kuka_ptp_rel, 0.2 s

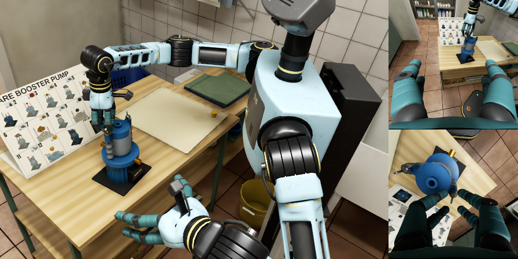R joints 84 14 -74 68 -101 102 137, 552 -60 1048, 0 0 -100, -8 100 0, 16, tips 19 -17 131, 19 16 131, -19 16 131, -19 -16 131. L joints -20 40 66 133 -66 92 -116, 340 335 1182, 59 -68 -43, -73 -68 8, 112, tips 19 66 131, 19 -66 131, -19 -66 131, -19 66 131. Torso joints 745. Base. Camera 287 711 1670, -1 -78 -62, -100 -4 8

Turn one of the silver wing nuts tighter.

R: PTP_REL {A1 0.69, A2 0.40, A3 -1.14, A4 0.41, A5 1.07, A6 -0.69, A7 -25.49}
R: GRIP(16.5)
